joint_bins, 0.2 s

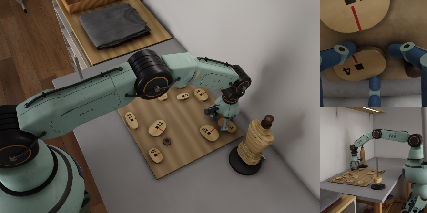R joints 19 70 47 1 58 -61, 638 -225 25, 1 -1 -100, 74 67 0, 53, tips 0 -36 146, 26 15 146, -32 21 146. Torso joints 311. Base. Camera 3 -503 961, 43 43 -80, 73 -68 2

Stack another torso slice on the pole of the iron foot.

128 123 131 128 130 128 69 128 128 128 128 128 128 128 128 128 128 128 128 128
